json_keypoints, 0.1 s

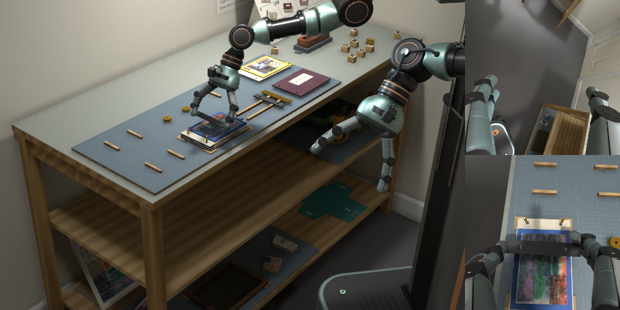R 568 -198 74, 42 35 -84, 70 -72 5, 98, tips 0 -61 146, 12 46 148, -12 62 146. L 379 410 282, 55 31 -77, 80 -44 40, 126, tips 0 75 145, 12 -74 147, -12 -74 147. Base. Camera 798 1475 1008, -15 -83 -53, -99 17 1
{"right": {"points": [518.1, -240.5, 174.2, 527.3, -156.0, 71.1, 609.3, -240.2, 76.5], "thumb": [0.0, -60.8, 146.3], "index": [11.5, 46.2, 147.7], "middle": [-11.5, 61.6, 145.9]}, "left": {"points": [313.0, 372.6, 374.8, 438.1, 377.3, 311.2, 320.7, 441.7, 252.8], "thumb": [0.0, 75.1, 145.4], "index": [11.5, -74.1, 146.5], "middle": [-11.5, -74.1, 146.5]}, "base": [0.0, 0.0, 0.000]}

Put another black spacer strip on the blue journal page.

{"right": {"points": [540.9, -221.0, 173.2, 555.5, -142.1, 70.3, 626.9, -215.8, 75.2], "thumb": [0.0, -50.7, 147.6], "index": [11.5, 45.8, 147.7], "middle": [-11.5, 45.7, 147.5]}, "left": {"points": [313.2, 372.7, 374.4, 438.4, 377.5, 310.9, 321.1, 442.0, 252.4]}, "base": [0.1, 0.0, 0.000]}
